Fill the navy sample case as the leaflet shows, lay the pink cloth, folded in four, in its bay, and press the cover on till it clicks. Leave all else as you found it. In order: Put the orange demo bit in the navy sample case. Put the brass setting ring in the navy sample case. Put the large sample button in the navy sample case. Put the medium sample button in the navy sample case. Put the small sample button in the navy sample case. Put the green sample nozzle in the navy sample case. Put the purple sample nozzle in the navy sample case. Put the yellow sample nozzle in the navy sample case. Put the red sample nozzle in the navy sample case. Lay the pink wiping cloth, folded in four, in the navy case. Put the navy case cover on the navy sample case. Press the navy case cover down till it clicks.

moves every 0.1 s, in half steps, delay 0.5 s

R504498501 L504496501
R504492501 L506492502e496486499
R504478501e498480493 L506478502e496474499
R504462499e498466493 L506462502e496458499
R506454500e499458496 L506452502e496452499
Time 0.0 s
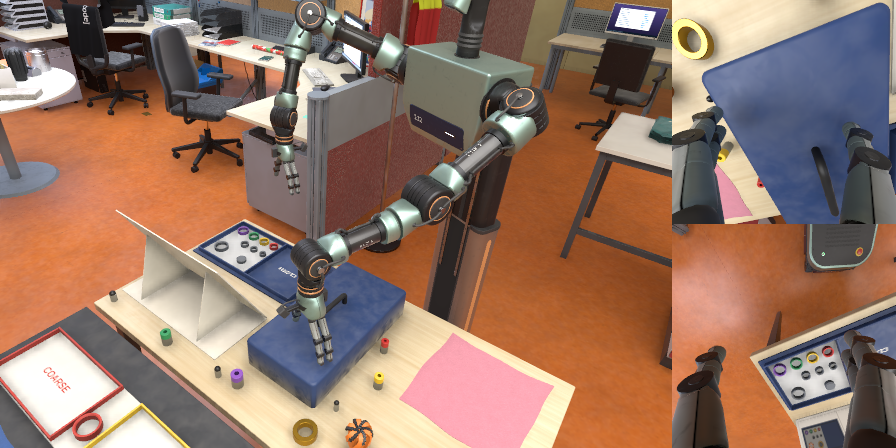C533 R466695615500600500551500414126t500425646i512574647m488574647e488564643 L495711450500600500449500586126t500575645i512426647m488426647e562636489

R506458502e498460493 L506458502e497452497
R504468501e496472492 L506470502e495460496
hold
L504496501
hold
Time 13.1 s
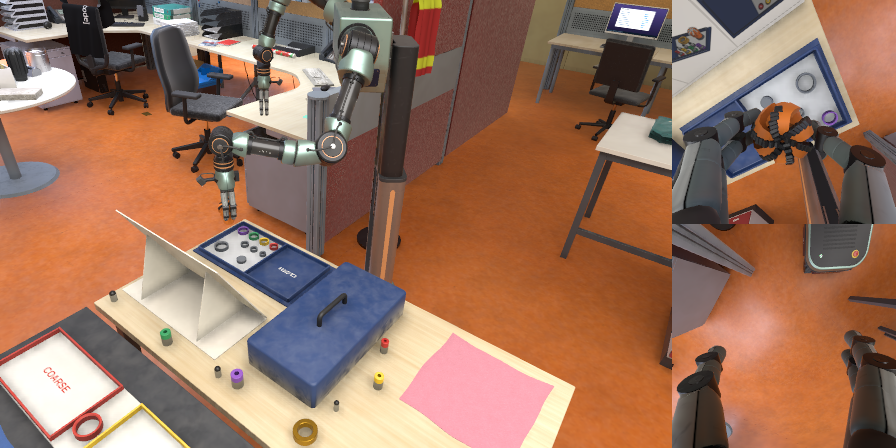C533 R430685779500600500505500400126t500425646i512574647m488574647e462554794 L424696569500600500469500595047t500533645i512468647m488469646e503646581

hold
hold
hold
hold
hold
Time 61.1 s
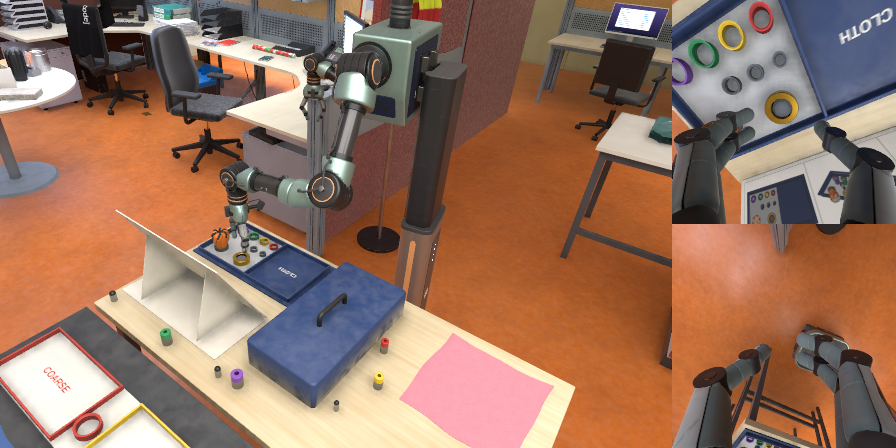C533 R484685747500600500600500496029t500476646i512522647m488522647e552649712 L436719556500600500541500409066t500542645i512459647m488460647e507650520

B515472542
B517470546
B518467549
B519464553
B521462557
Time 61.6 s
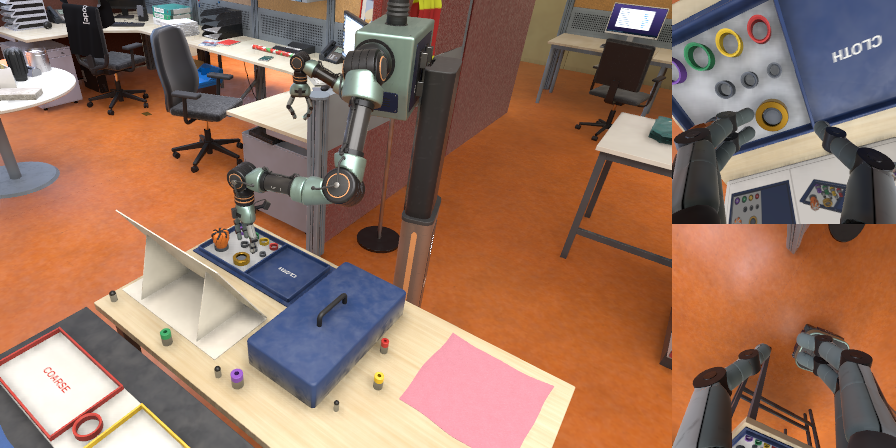C533 R467685750500600500600500508029t500476646i512522647m488522647e539649723 L442719555500600500552500415066t500542645i512459647m488460647e517650527

B522461560
B524458564
B525456568
B526454570
B527452572
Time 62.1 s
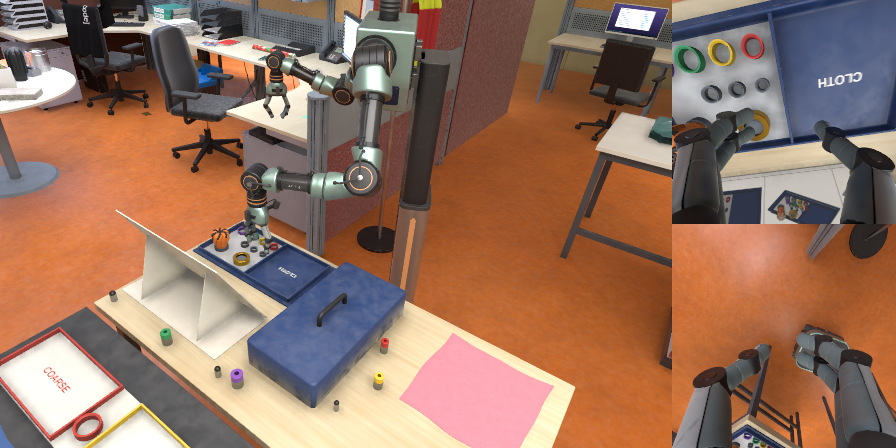C533 R440685750500600500596500527029t500476646i512522647m488522647e515649737 L453719554500600500567500426066t500542645i512459647m488460647e531650541

B528451574
B530449577
B531447580
B531447581
B531447581
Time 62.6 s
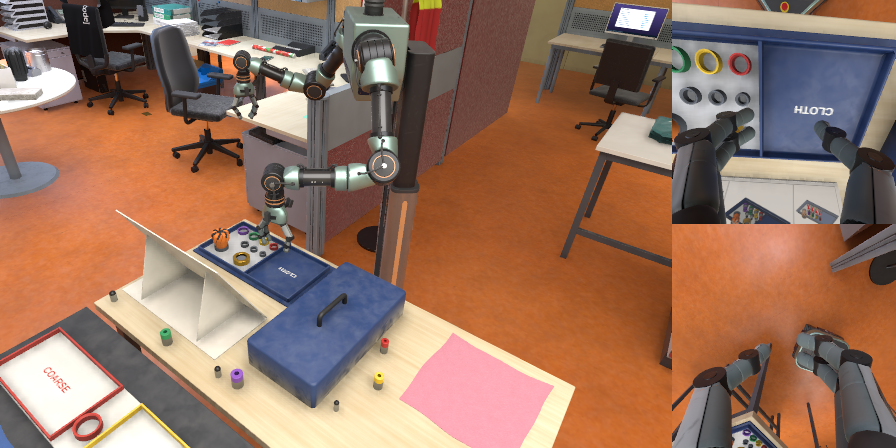C533 R405685742500600500587500550029t500476646i512522647m488522647e481649748 L467719555500600500584500445066t500542645i512459647m488460647e545650562

R503496499500500500500 B533445585
R502498501 B532445584
B533444586
B534443588
B534444587
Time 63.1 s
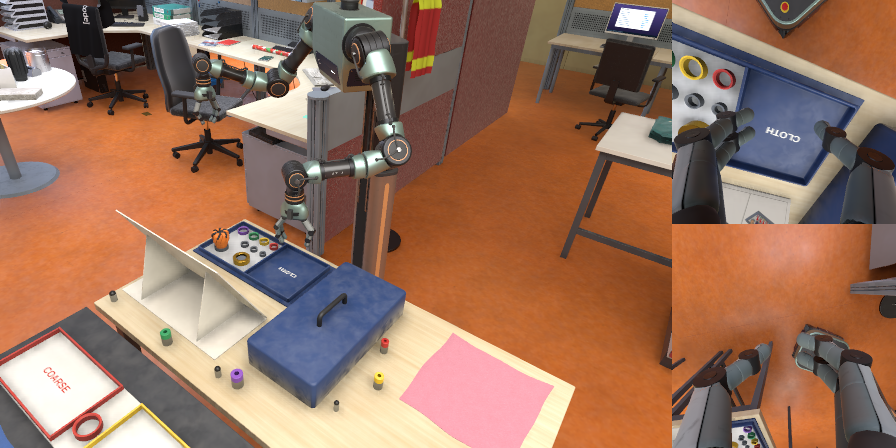C533 R371685724500600500570500571029t500476646i512522647m488522647e448649750 L480718560500600500595500469066t500542645i512459647m488460647e553650584

B535441590
B535441590
B533443587
B533444586
B533444586
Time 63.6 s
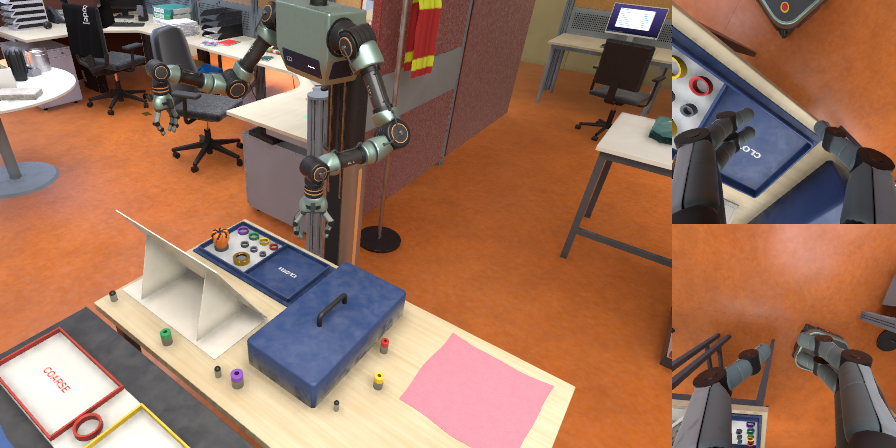C533 R336685688500600500541500591029t500476646i512522647m488522647e394649737 L495718572500600500600500504066t500542645i512459647m488460647e555650623

B534443587
B533444586
B533444585
B533445585
B532446582
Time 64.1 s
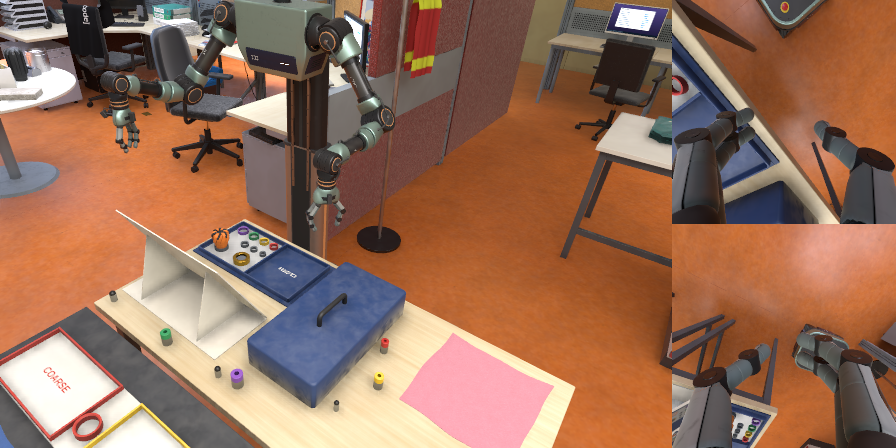C533 R316685645500600500509500600029t500476646i512522647m488522647e355649710 L504718588500600500593500537066t500542645i512459647m488460647e545650656

B530448579
B529449578
B529451576
B527453572
B527453572
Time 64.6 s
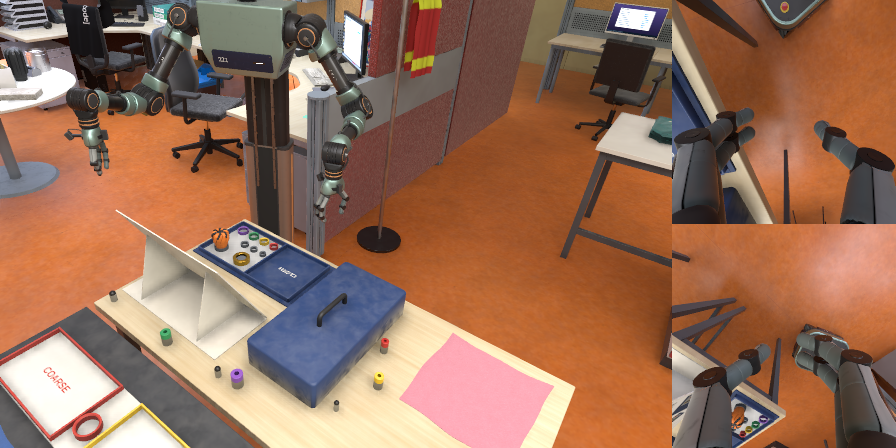C533 R311685600500600500477500597029t500476646i512522647m488522647e329649674 L508718604500600500577500564066t500542645i512459647m488460647e525650681

B526454569
B524457564
B523459562
B522461559
B520463556
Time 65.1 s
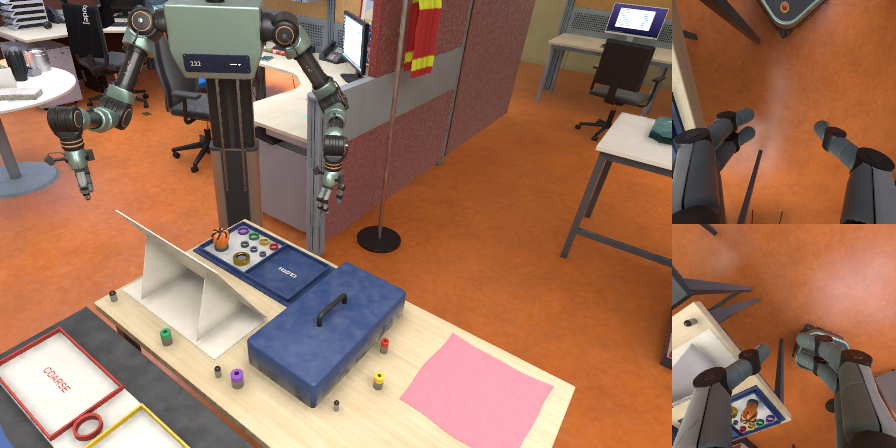C533 R320684560500600500451500587029t500476646i512522647m488522647e315649636 L508719619500600500556500583066t500542645i512459647m488460647e502650698

B519466552
B517469547
B516471543
B514472541
B513476536
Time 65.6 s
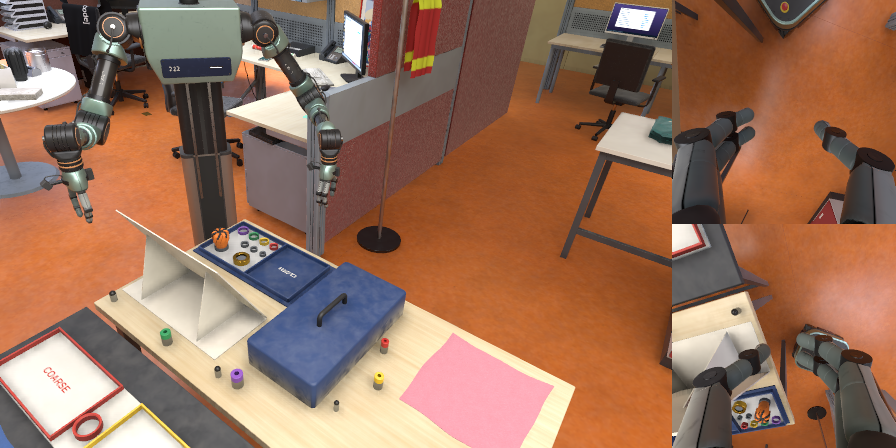C533 R334685531500600500433500574029t500476646i512522647m488522647e312649604 L504719631500600500536500593066t500542645i512459647m488460647e480650707

B511479532
B510482528
B508484523
B507486520
B505490515
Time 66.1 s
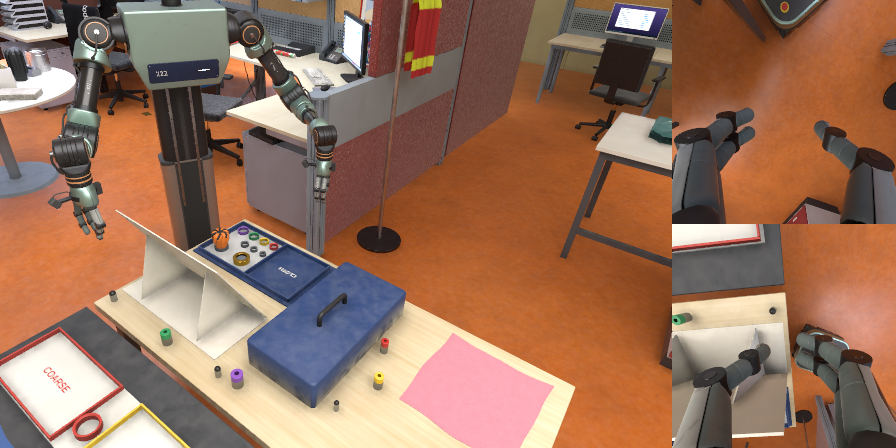C533 R348685512500600500422500562029t500476646i512522647m488522647e315649581 L499719638500600500520500598066t500542645i512459647m488460647e464650710

B503493511
B502496506
hold
hold
hold
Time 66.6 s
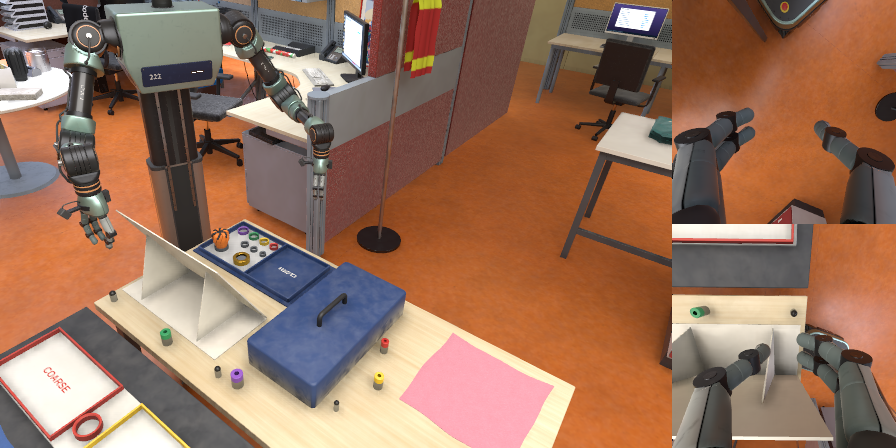C533 R356685504500600500417500555029t500476646i512522647m488522647e317649570 L497719642500600500512500599066t500542645i512459647m488460647e456650710

hold
hold
R478500513500476500500
R460504524500454500500
R456526527500456500500
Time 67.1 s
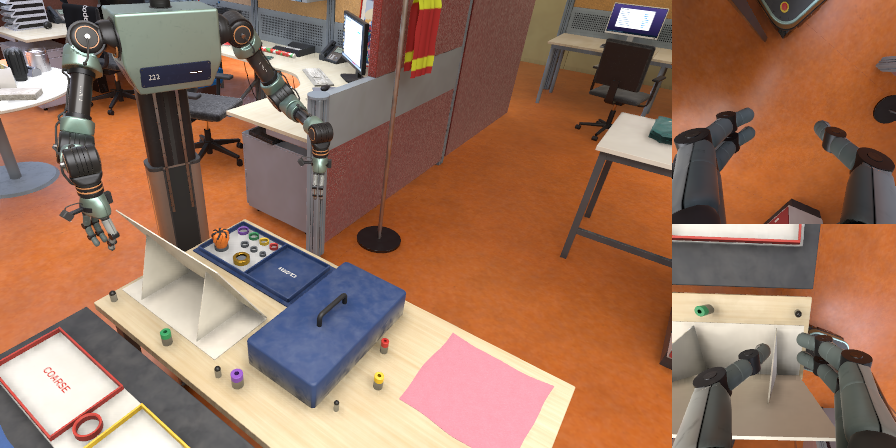C533 R358685503500600500416500554029t500476646i512522647m488522647e318649568 L497719643500600500511500599066t500542645i512459647m488460647e455650710

R466552524501468498500
R480578514501484498500
R494594504
R502602501
R500598500
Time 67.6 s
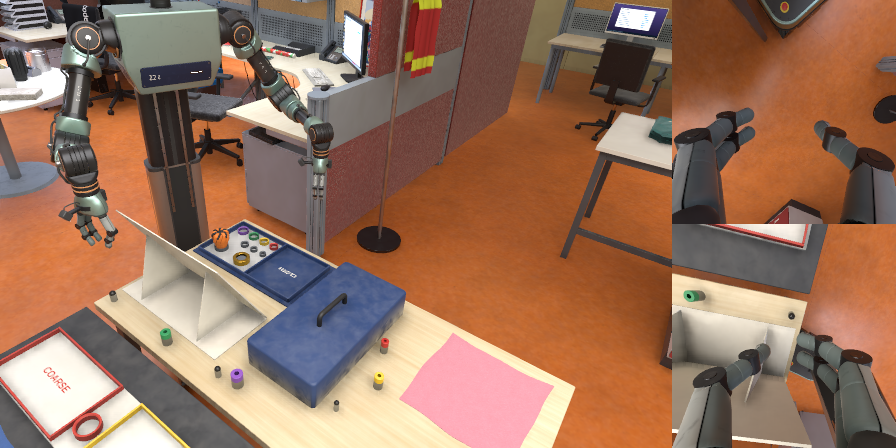C533 R351687507500600500406500533029t500476646i512522647m488522647e310650571 L496719642500600500511500599066t500542645i512459647m488460647e455650710

R499598504
R497590503
R497578501
R500564500
R499550502
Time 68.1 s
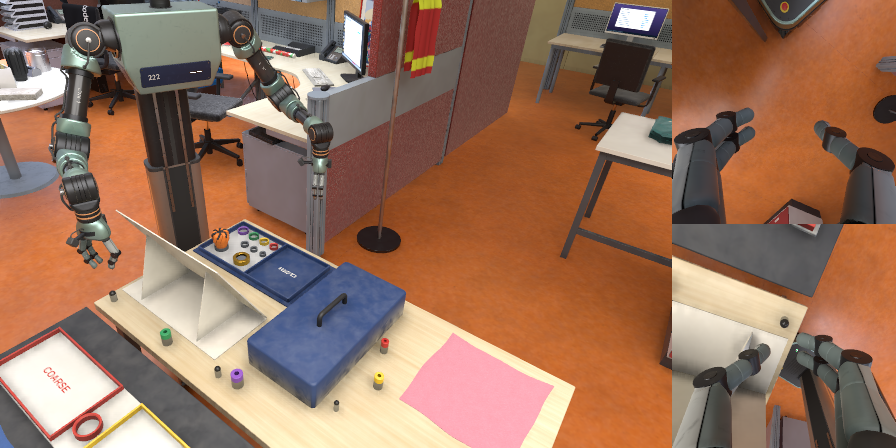C533 R349712508500600501403500526029t500476646i512522647m488522647e311654578 L497719642500600500511500599066t500542645i512459647m488460647e455650710

R499536502
R499518502
hold
hold
hold
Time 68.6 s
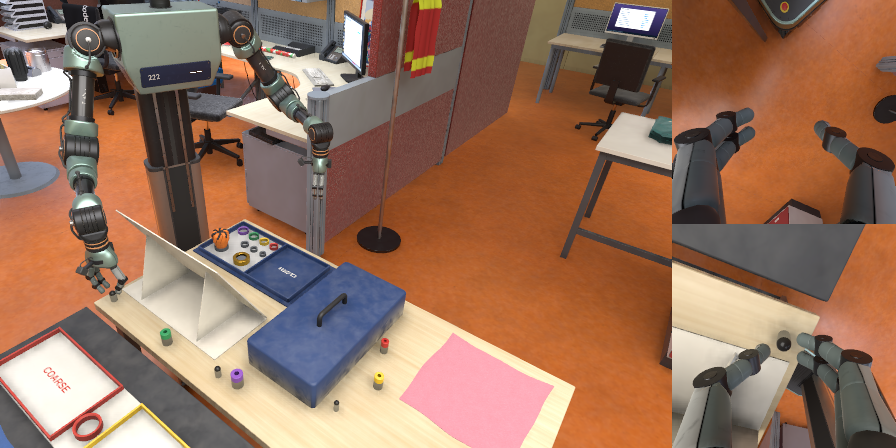C533 R349732508500600501403500526029t500476646i512522647m488522647e316655578 L496719642500600500511500599066t500542645i512459647m488460647e455650710

hold
hold
hold
R498498499
R499498497
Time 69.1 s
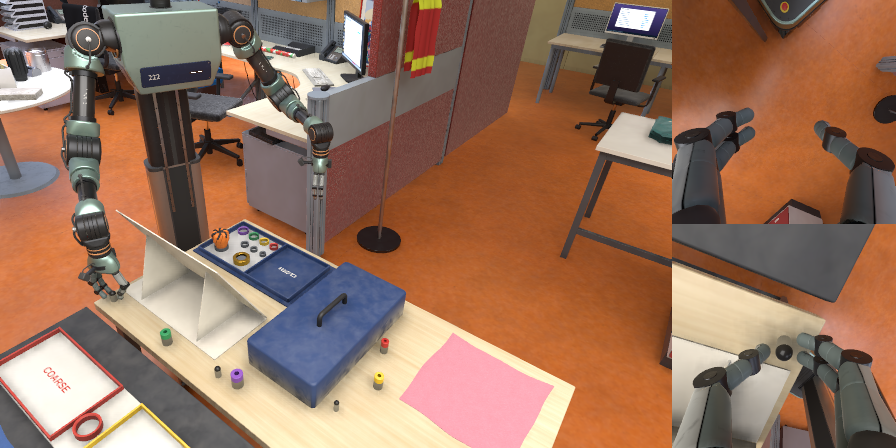C533 R349735508500600500403500526029t500476646i512522647m488522647e317655578 L496719642500600500511500599066t500542645i512459647m488460647e455650710

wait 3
R499498504t500505500i500495500m500495500
R501498504499500502500
Rt500505500i500494500m500494500
Rt500505500i500494500m500494500
Rt500505500i500494500m500494500
Rt500505500i500494500m500494500
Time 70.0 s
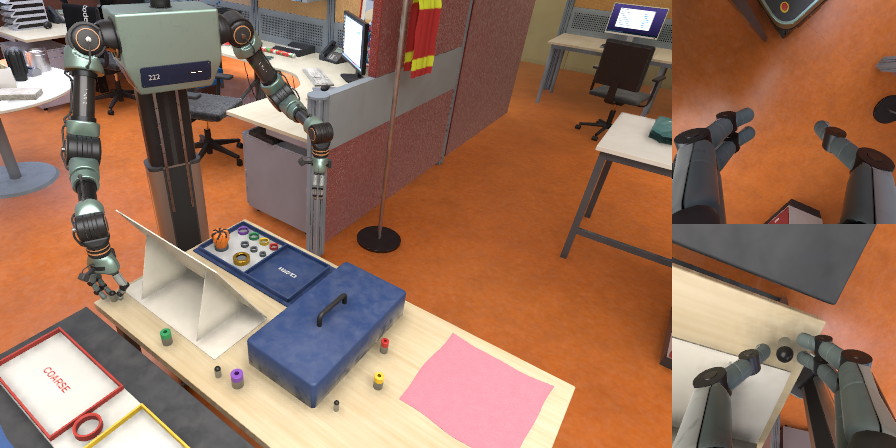C533 R349734508500600500403500526027t500477646i512521647m488521647e317655578 L496719642500600500511500599066t500542645i512459647m488460647e455650710

Rt500505500i500494500m500494500
Rt500501499i500499499m500498499
Rt500506498i500496498m500495498
Rt500511495i500493496m500492496
Rt500514494i500490496m500490496
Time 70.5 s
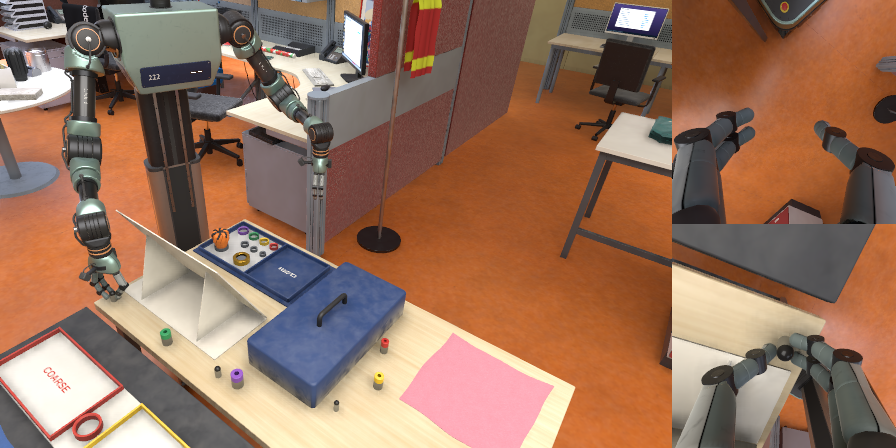C533 R350734508499600500403500526012t500484646i512513647m488513647e318655578 L497719642500600500511500599066t500542645i512459647m488460647e455650710

hold
Rm500489496
hold
R499494502 L498494499498498499500
R499476502 L498476489487494500500
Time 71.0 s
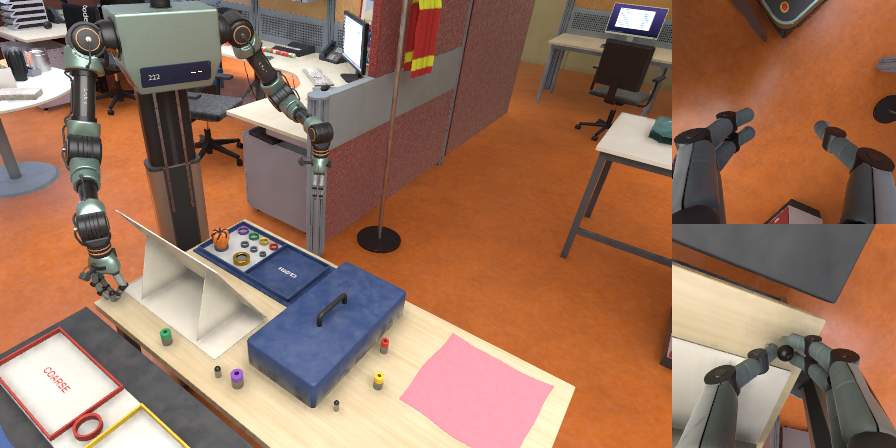C533 R350735508499600500403500526008t500486645i512511646m488512647e318655578 L496719642500600500511500599066t500542645i512459647m488460647e455650710

R495456502 L495452473476488502500
R480446510497506503500 L495432462466482500500
R463444521493514508500 L493422455460478500500
R444446537490522511500 L490416452458476500500
R430448552485528514500 L489412447454474498500
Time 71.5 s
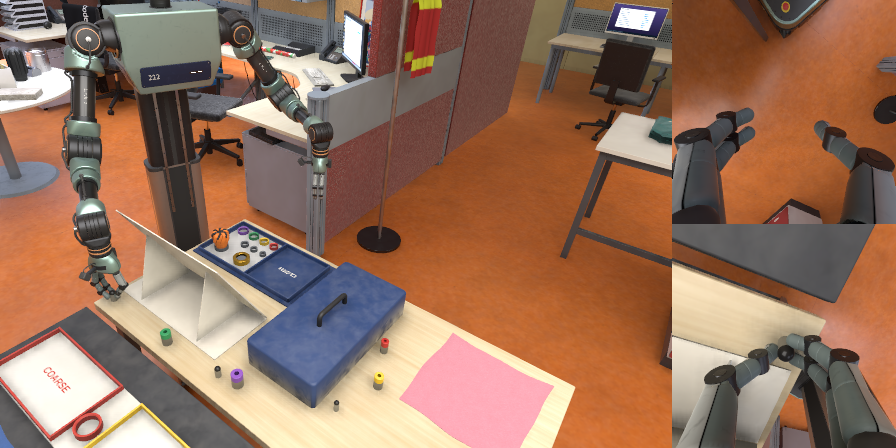C533 R350733508500600500403500526008t500487645i512511646m488511647e317655579 L496717641500600496509504600066t500542645i512459647m488460647e456649712

R429450562482530515500 L487412447453476494500
R443452569483526511500 L487416447456476493500
R474474584 L488416445456476493500
R505500598500498500500 L488416445455476490500
R526518599508488496500 L488416445456476486500
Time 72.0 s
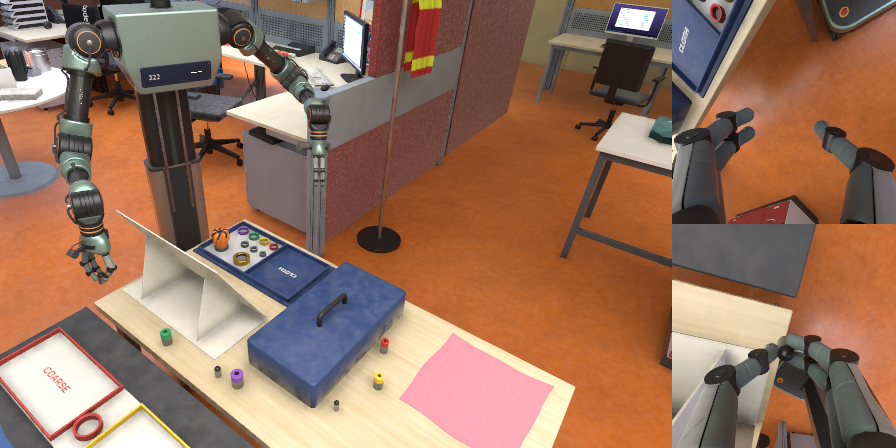C533 R338718515491599492409495541008t500487645i512511646m488511647e302657588 L495696628506592462489539592066t500542645i512459647m488459647e468631725

R534524595510482495500 L487418447459476485500
R534524589511480493500 L490422450461478484500
R531520585511482493500 L489428454464478483500
R528516587512484491500 L488434457467480484500
R529514591512484491500 L489440460472482484500
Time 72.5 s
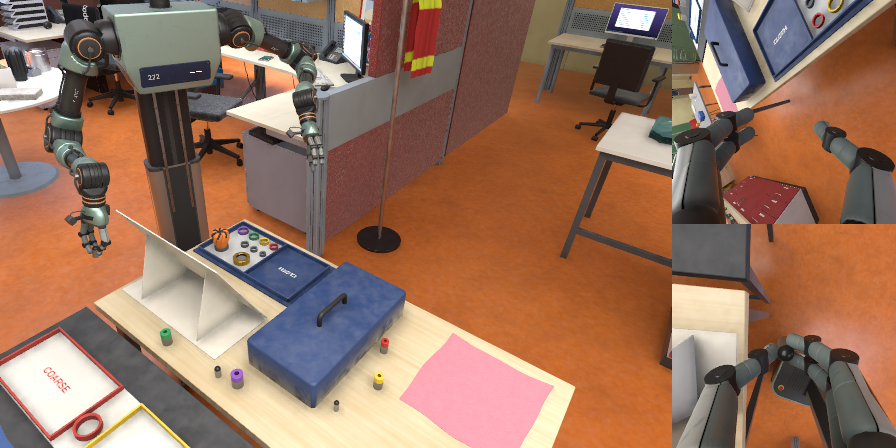C533 R334714538487598487412495548008t500487645i512511646m488511647e291658607 L492673612525569432477572565066t500542645i512459647m488459647e473619730

R526508586510484491500 L493450466478486486500
R524504576507486492500 L495462473483488489500
R518500562506490494500 L497476484488492493500
R512498545506494496500 L498490495
R507498528
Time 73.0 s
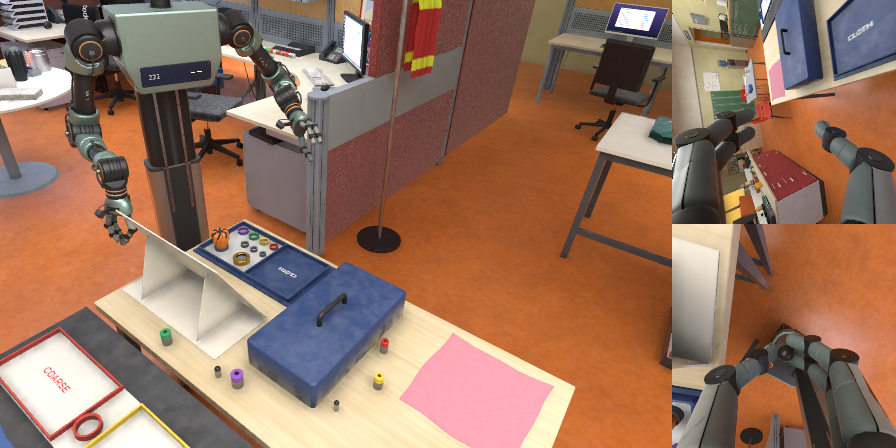C533 R343720562495600495405497532008t500487645i512511646m488511647e299660628 L490654599547541421480591535066t500542645i512459647m488459647e448648721

hold
hold
R498498499500498500500 L497498501
hold
hold
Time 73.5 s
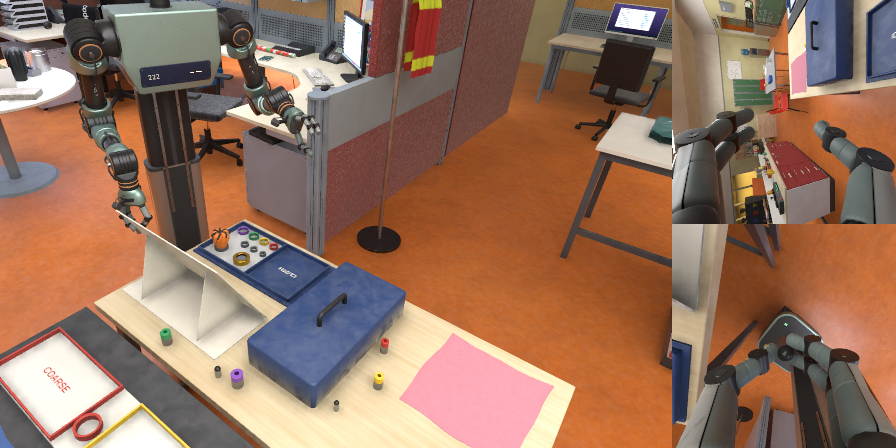C533 R348720576500600500403500524007t500487645i512511646m488511647e304657642 L490648595553531421482595525066t500542645i512459647m488459647e434656712

R497500501
B500503499
B500509495
Ri500492497m500489495 B500517490
L505500504500500500500 B500525485
B501533481
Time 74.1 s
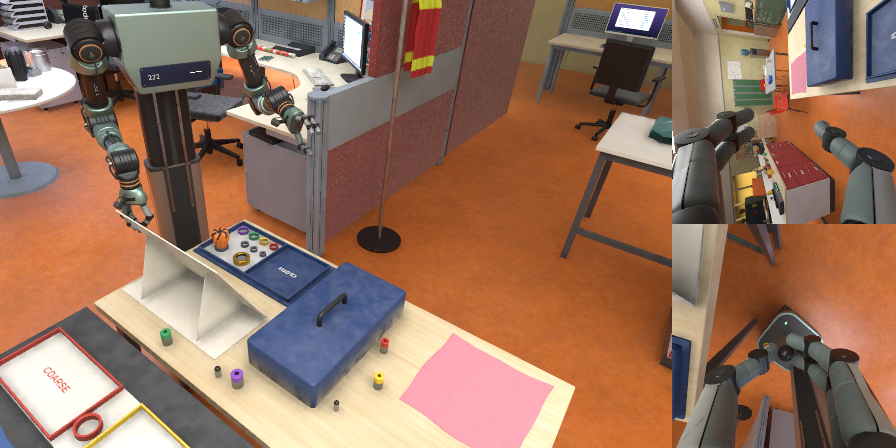C533 R348720576500600500403500523007t500487645i512511646m488511647e304657643 L490648595553531421482595525066t500542645i512459647m488459647e434656713

B501541477
B501548473
B502553469
B502557466
B502562463
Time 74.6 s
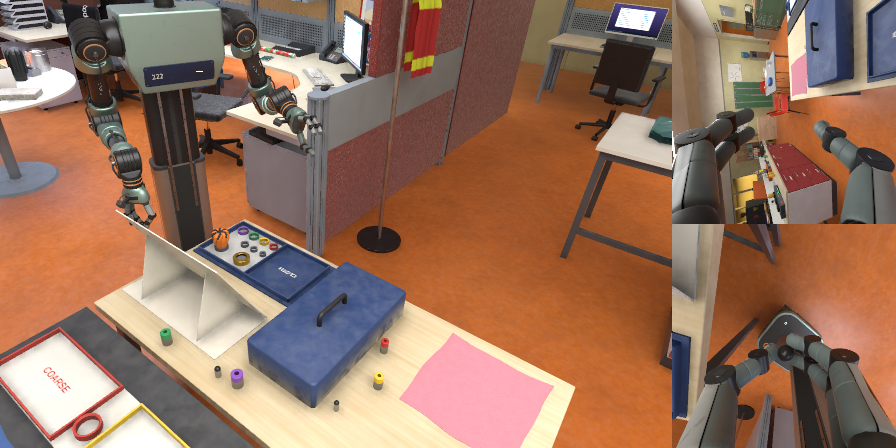C533 R351721581500600500404500526007t500487645i512511646m488511647e312657650 L493648595551531419484595526066t500542645i512459647m488459647e445656715

B502565462
B503569461
B503572458
B503571458
B503572458
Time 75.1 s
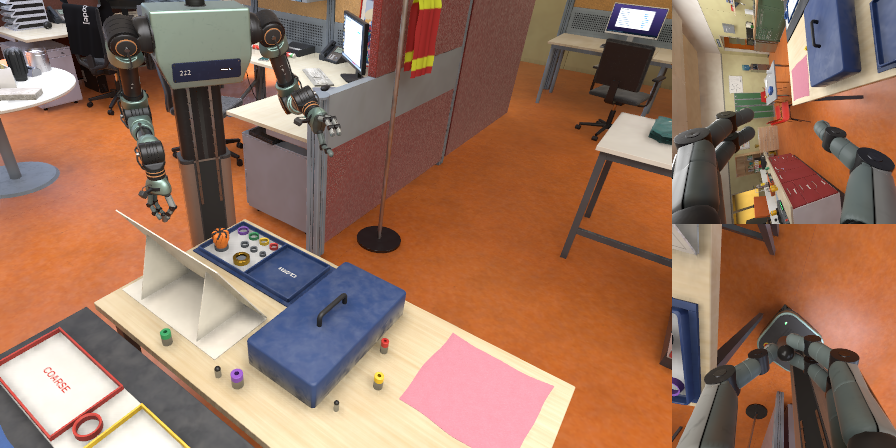C533 R367720597500600500407500537007t500487645i512511646m488511647e336657671 L510648595541531414487595528066t500542645i512459647m488459647e476656719

B503572458
B503570459
B502566462
B502564463
B502557467
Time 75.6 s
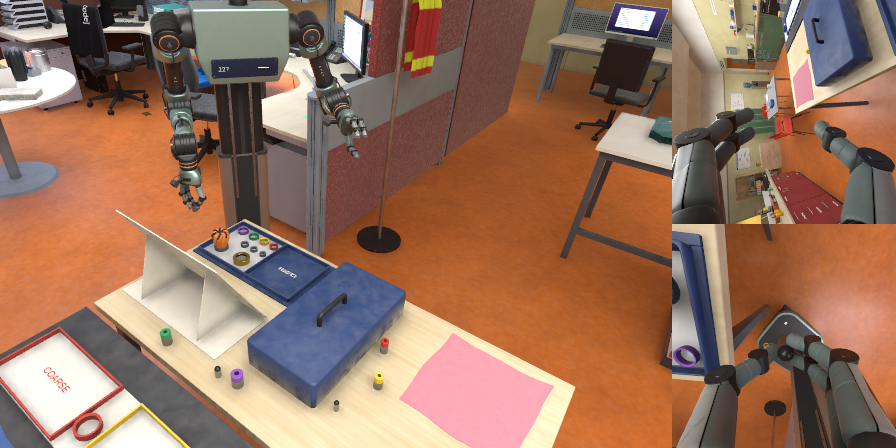C533 R390720615500600500414500551007t500487645i512511646m488511647e371657693 L531648592528531409491595529066t500542645i512459647m488459647e516656719

B502552470
B501547473
B501540476
B501533480
B501525485
